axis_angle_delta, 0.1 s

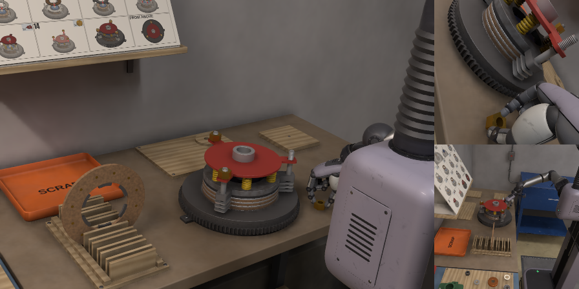R 428 -301 20, 1 0 -100, 87 49 1, 10, tips 13 24 104, 13 55 105, 5 38 53, -9 36 47. Base. Camera -341 631 676, 71 -57 -41, -60 -80 8

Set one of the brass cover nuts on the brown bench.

position: 0.0 0.0 -0.1; rotation: 0.46 -0.80 -0.39 0.1; gripper: 0.0; thumb: 0.2 1.6 -0.5; index: 0.2 -1.5 -0.5; middle: 0.0 0.0 0.1; ring: 0.0 0.0 0.1
base: 0.0 0.0 0.0
